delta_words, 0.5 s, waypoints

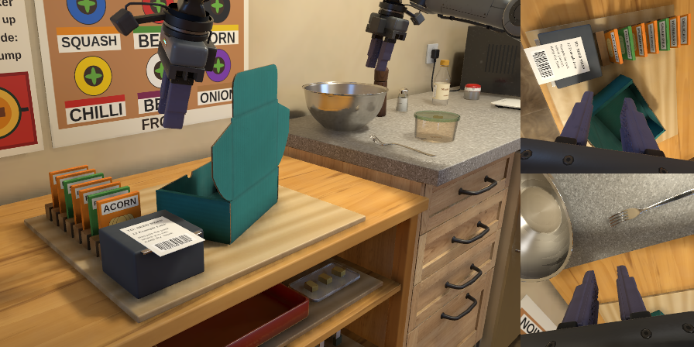R 303 132 1311, -19 98 4, 54 14 -83, 26. L -134 149 737, -24 95 21, -32 -28 91, 36. Base. Camera 406, 0 31 95, 100 -1 0

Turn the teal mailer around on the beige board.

R right 0 L left 84 up 24 away 42 tipnear 7 cw 5 tipleft 31
